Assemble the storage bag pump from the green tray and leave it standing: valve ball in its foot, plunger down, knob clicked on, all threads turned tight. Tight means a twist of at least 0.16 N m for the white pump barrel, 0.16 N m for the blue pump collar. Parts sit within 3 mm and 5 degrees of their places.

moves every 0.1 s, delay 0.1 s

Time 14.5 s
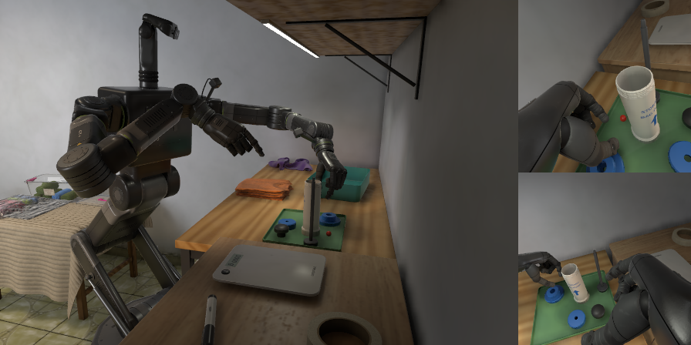C513 R491543496550574545567500425057t515497624i515596626m506544574r490540566l478539559e402546444 L549582510478595480452507587014t515473624i515433625m506456574r490460566l479461560e518531613

L509530460507510496500
L507528471505508497500
L504519485
L502509495
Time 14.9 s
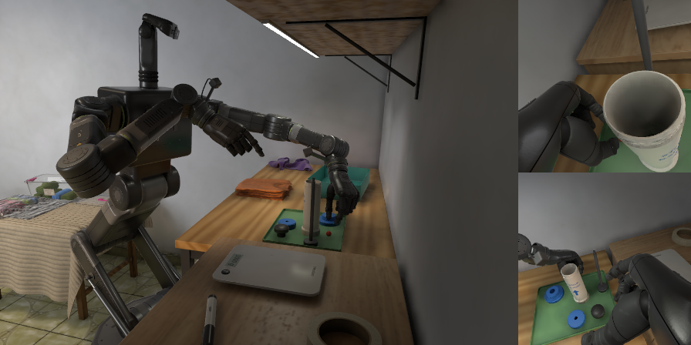C513 R491543496550574545567501425057t515497624i515596626m506544574r490540566l478539559e402546444 L554594494479598492466500594014t515473624i515433625m506456574r490460566l479461560e514538586

hold
L499499501500500499500
L499498501
L498500501
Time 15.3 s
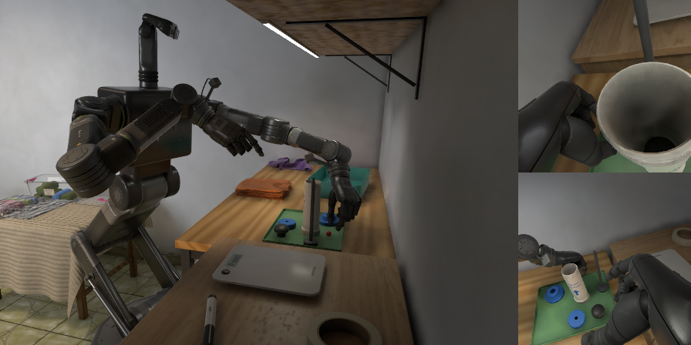C513 R491543496550574545567500425057t515497624i515596626m506544574r490540566l478539559e402546444 L554597493480598493467500594014t515473624i515433625m506456574r490460566l479461560e513539582

L494503504
L491507506
L491509507
L493511505e501503506
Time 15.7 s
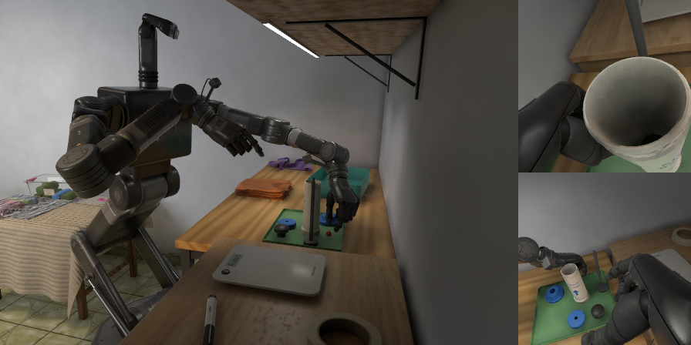C513 R491543496550574545567501425057t515497624i515596626m506544574r490540566l478539559e402546444 L553598494481598493467500594014t515473624i515433625m506456574r490460566l479461560e513540585

L496511503
L498508502
L499505500
L499502500
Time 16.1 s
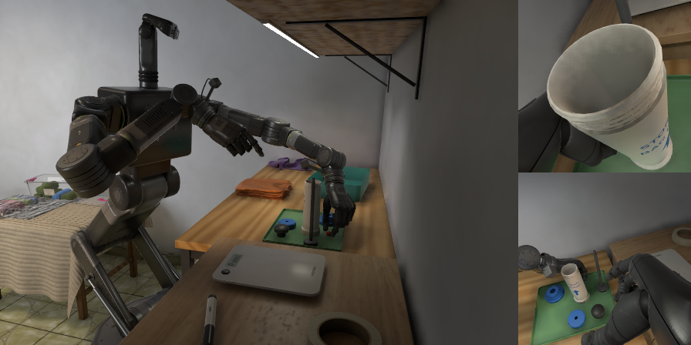C513 R491543496550574545567501425057t515497624i515596626m506544574r490540566l478539559e402546444 L551603495480598493467500594014t515473624i515433625m506456574r490460566l479461560e514541586

hold
L499499501
Lt500495500i501505500
Li501510500
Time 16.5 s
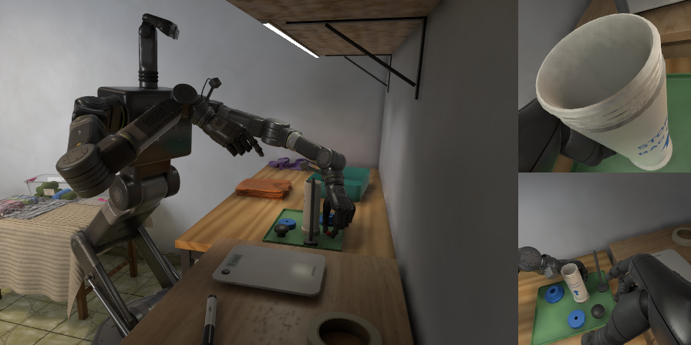C513 R491543496550574545567501425057t515497624i515596626m506544574r490540566l478539559e402546444 L551603495480598493467500594014t515473624i515433625m506456574r490460566l479461560e513542586

L499499501i500505500
Lt499496500i500505500
Lt499496500i500501500
Lt500500499
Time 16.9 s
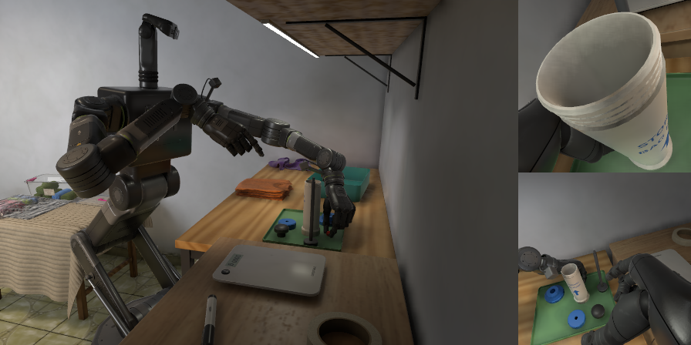C513 R491543496550574545567501425057t515497624i515596626m506544574r490540566l478539559e402546444 L551603495480598493467500594005t515468624i515439626m506457574r490460566l479461560e513542586

Lt501496499i501506498m500500499r500500499l500500499
Lt502492497i502510496m500500497r500500497l500500497
Lt501489497i502511496
Lm500500497r500500497l501500497
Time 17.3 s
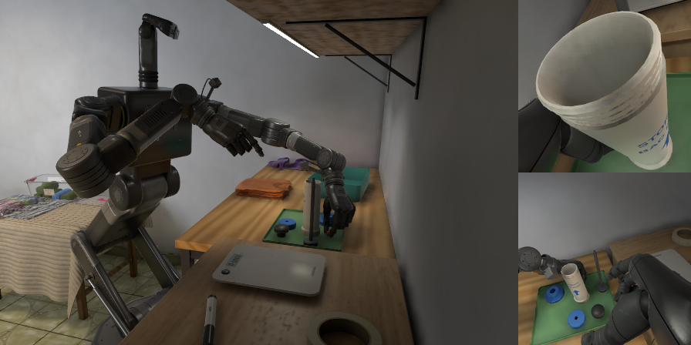C513 R491543496550574545567501425057t515497624i515596626m506544574r490540566l478539559e402546444 L551604495480598493467500594004t515468624i516441625m506456573r490460565l479461559e513542586

Lt501489497m500500497r500500497l501499497
Lm500500497r500500497
Lm500500497r500500497l500500498
Lm500500497r500500497l500500498
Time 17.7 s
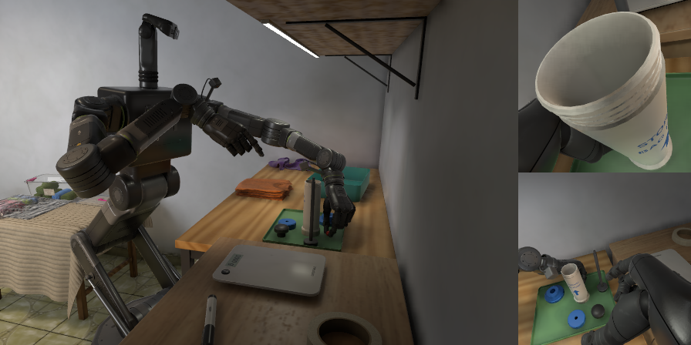C513 R491543496550574545567501425057t515497624i515596626m506544574r490540566l478539559e402546444 L551604495480598493467500594004t515467624i516442625m507456569r490460561l479460555e513542586

hold
Lm500500497r500499498l500499498
L499499502
Lm500500497r499499498
hold
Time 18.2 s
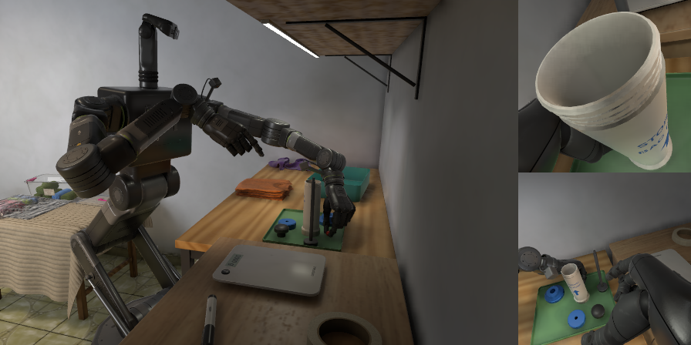C513 R491543496550574545567501425057t515497624i515596626m506544574r490540566l478539559e402546444 L551603495480598493467500594004t515467624i516442625m507456566r491460558l479460552e513542586

Lm500499498r499499499l500499499
hold
L500497500
L500490502t502489497r500498499
L500482505
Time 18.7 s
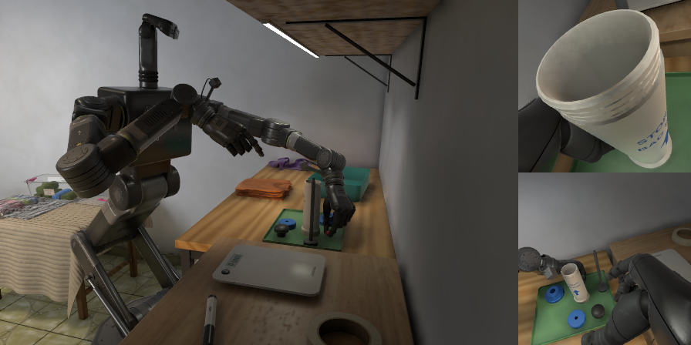C513 R491543496550574545567501425057t515497624i515596626m506544574r490540566l478539559e402546444 L551604495480598493467500594004t515467624i516442625m507455563r490459557l478459551e513542586

L504477519498499503500
L507479536497499507500
L511482551496498511500
L512485555496499512500e505500543
